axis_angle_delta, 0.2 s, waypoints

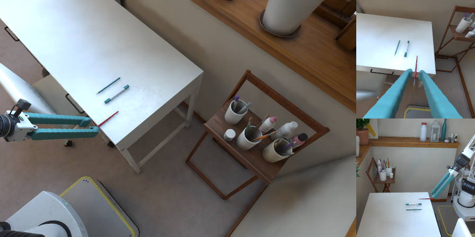R 526 201 57, 51 -1 -86, -1 -100 0, 34. Camera 536 -279 873, 33 27 -91, 70 -71 5

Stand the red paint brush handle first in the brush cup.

position: 0.7 0.0 -2.5
